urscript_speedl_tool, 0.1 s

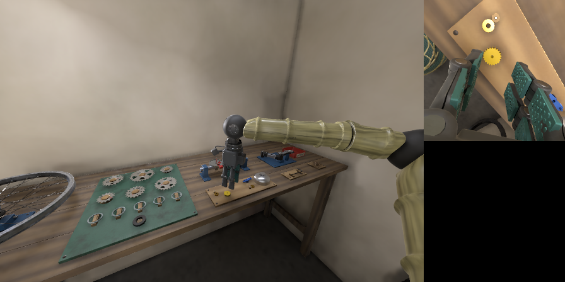R 78 352 501, -2 100 2, 48 -1 88, 40. Base. Head -12 19. Camera 437, 0 33 94, 100 0 0

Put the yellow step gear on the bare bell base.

speedl(in_tool([-0.014, -0.009, 0.037, 0.05, -0.06, -0.13]), a=5)
rq_move(163)
set_base([0.000, 0.000, 0.00])
set_head([0.00, 0.00])
